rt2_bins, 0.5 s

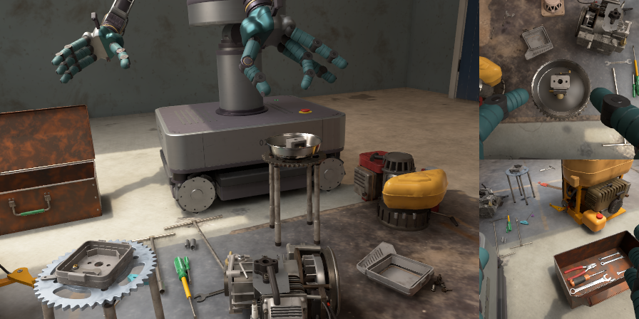R 522 -92 478, 24 87 -43, 96 -28 -4, 202, tips 0 -119 232, 37 116 235, 0 116 235, -37 116 235. L 3 449 431, -5 61 -79, 100 4 -4, 89, tips 0 60 232, 37 -164 207, 0 -57 234, -37 -164 207. Camera 400 1428 566, -24 -92 -31, -96 27 -5

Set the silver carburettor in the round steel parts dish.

0 128 128 128 128 128 128 0 128 128 128 128 128 128 128 128 128 128 128 128 128 125 134 128 128 128 142 128 128 128 128 128 128 128 128 128 128 128 128
